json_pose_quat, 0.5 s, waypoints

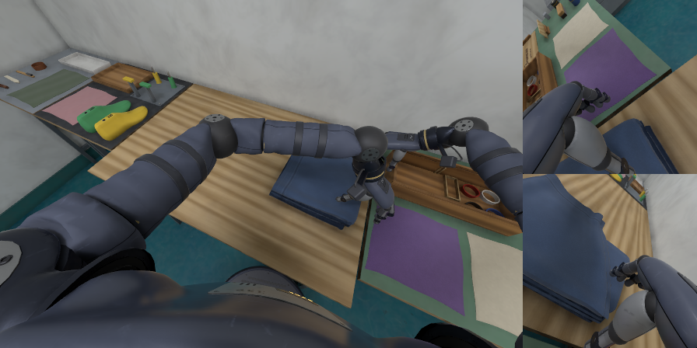R 583 -287 99, 3 13 -99, 29 95 13, 96, tips 15 -9 124, 21 103 125, 4 104 126, -12 102 122, -28 101 104. L 378 -211 117, 3 13 -99, 29 95 13, 96, tips 15 10 124, 21 -103 125, 4 -104 126, -13 -102 122, -28 -100 105. Base. Head 12 56. Camera 119 14 600, 55 12 -83, 21 -98 0
{"right": {"position": [0.583, -0.287, 0.099], "rotation": [0.006, 0.149, 0.987, 0.067], "gripper": 0.096, "thumb": [0.015, -0.009, 0.124], "index": [0.021, 0.103, 0.125], "middle": [0.004, 0.104, 0.126], "ring": [-0.012, 0.102, 0.122], "little": [-0.028, 0.101, 0.104]}, "left": {"position": [0.378, -0.211, 0.117], "rotation": [0.007, 0.149, 0.987, 0.065], "gripper": 0.096, "thumb": [0.015, 0.010, 0.124], "index": [0.021, -0.103, 0.125], "middle": [0.004, -0.104, 0.126], "ring": [-0.013, -0.102, 0.122], "little": [-0.028, -0.100, 0.105]}, "base": [0.000, 0.000, 0.000], "head": [0.209, 0.979]}

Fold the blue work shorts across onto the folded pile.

{"right": {"position": [0.578, -0.289, 0.131], "rotation": [0.005, 0.154, 0.986, 0.056], "thumb": [0.016, -0.012, 0.123], "index": [0.021, 0.105, 0.124], "middle": [0.004, 0.106, 0.126], "ring": [-0.012, 0.107, 0.121], "little": [-0.028, 0.104, 0.102]}, "left": {"position": [0.395, -0.153, 0.148], "rotation": [0.003, 0.139, 0.990, 0.035], "thumb": [0.015, 0.012, 0.123], "index": [0.021, -0.105, 0.124], "middle": [0.004, -0.106, 0.126], "ring": [-0.013, -0.107, 0.121], "little": [-0.028, -0.105, 0.102]}}
